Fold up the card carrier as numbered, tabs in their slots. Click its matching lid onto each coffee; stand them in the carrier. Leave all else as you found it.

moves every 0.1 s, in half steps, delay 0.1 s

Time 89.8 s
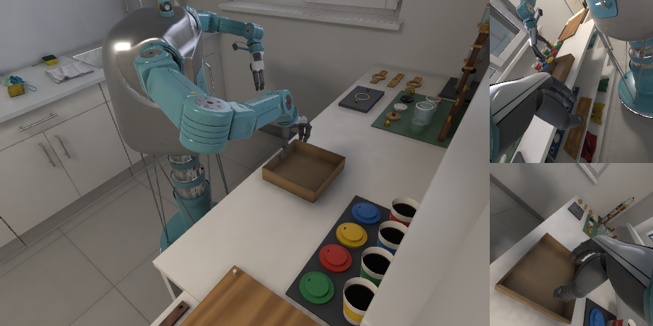C539 R532646455500600500568500574071t515504624i521590625m504590625e480577378 L502646566500600500478500598029t515475624i521431625m504431625e444594635

B497477554
B498480546
B498484537
B498488528
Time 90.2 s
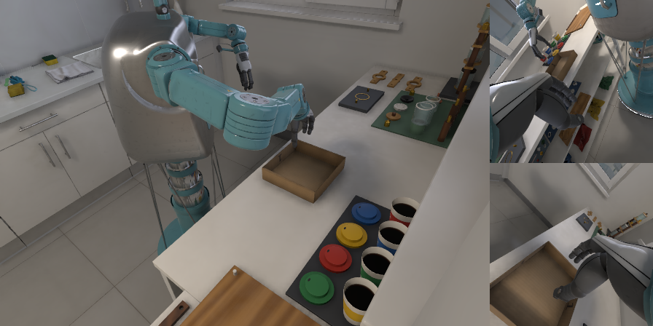C539 R537646464500600500554500584071t515504624i521590625m504590625e500577379 L489646568500600500462500592029t515475624i521431625m504431625e420594626

B499492519
B500496509
hold
hold
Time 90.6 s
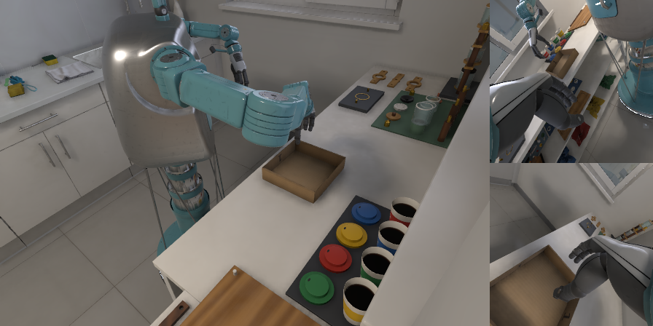C539 R539646467500600500549500587071t515504624i521590625m504590625e507577380 L484646568500600500456500590029t515475624i521431625m504431625e412594621

hold
hold
hold
hold
Rt500497500i499503500m500492498
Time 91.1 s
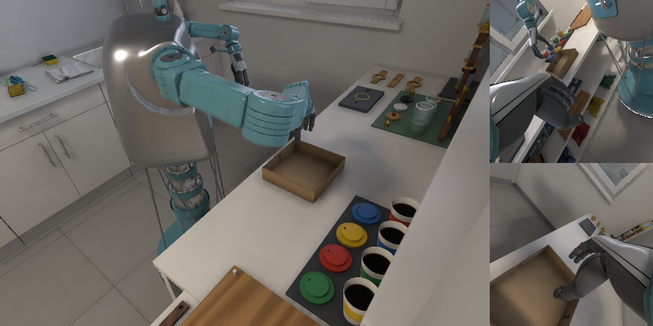C539 R539646467500600500549500587071t515504624i521590625m504590625e507577380 L485646568500600500456500590029t515475624i521431625m504431625e413594621

Rt500492500i497509500m500470486
Rt500487499i495513499m501459468
Rt500488499i495512498m502466457
Rt501492498m502484465
